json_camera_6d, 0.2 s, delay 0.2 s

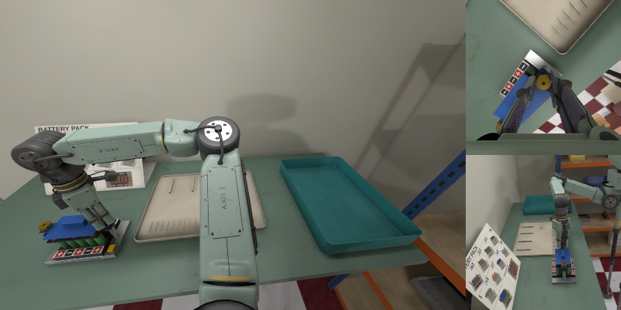R -393 190 480, 0 81 59, 71 42 -57, 25. Base. Camera 559, 0 -81 -58
{"arm": {"position": [-0.393, 0.190, 0.480], "rotation": [0.709, -0.412, 0.573, 0.706, 0.418, -0.573], "gripper": 0.025}, "base": [0.000, 0.000, 0.000]}

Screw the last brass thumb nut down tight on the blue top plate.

{"arm": {"position": [-0.393, 0.191, 0.479], "rotation": [-0.110, -0.581, 0.807, 0.994, -0.066, 0.088], "gripper": 0.034}, "base": [0.000, 0.000, 0.000]}
